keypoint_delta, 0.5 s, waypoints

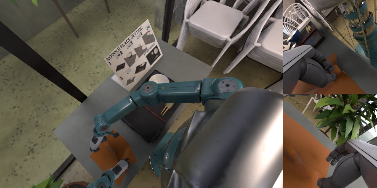R -290 830 41, 0 100 0, -66 0 -75, 46, tips 15 17 125, 22 77 126, 4 78 125. L -151 861 -79, 0 100 0, -67 0 -74, 0, tips 14 -45 122, 21 -58 125, 4 -56 124. Base. Camera 1681, -6 91 40, 100 6 0

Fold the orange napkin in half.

R503538491495500498503500503t501501499i499499500m500499500 L500500500t503488495i499512496m500503498 B500500500
